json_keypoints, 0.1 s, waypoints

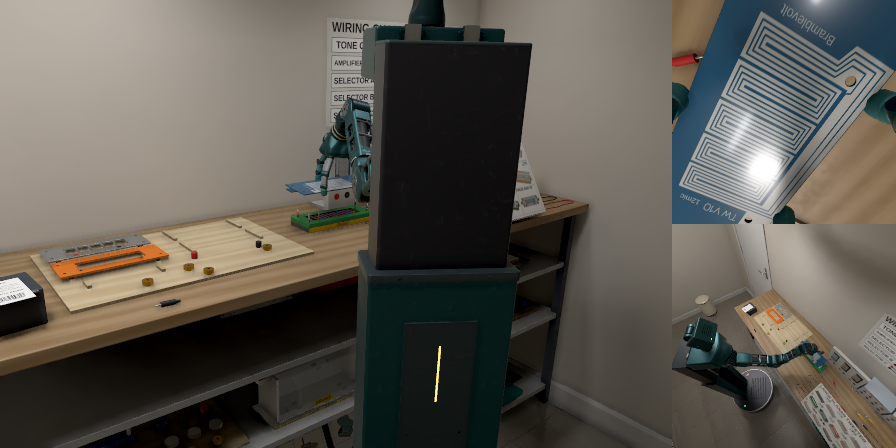R 675 84 133, 9 5 -99, -85 -52 -10, 126, tips 0 -78 152, 59 34 153, -59 34 152. Base. Camera -920 247 503, 95 -10 -29, -10 -99 2
{"arm": {"points": [664.1, 77.2, 252.2, 736.4, 121.9, 140.4, 613.2, 45.5, 125.2], "thumb": [0.0, -77.7, 152.1], "index": [59.2, 34.2, 152.7], "middle": [-58.5, 33.8, 152.4]}, "base": [0.0, 0.0, 0.000]}

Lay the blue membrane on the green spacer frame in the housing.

{"arm": {"points": [716.4, 57.5, 217.4, 788.1, 101.4, 109.5, 677.6, 33.6, 88.4], "thumb": [0.5, -63.4, 154.6], "index": [55.1, 25.1, 153.1], "middle": [-55.3, 24.7, 152.6]}}
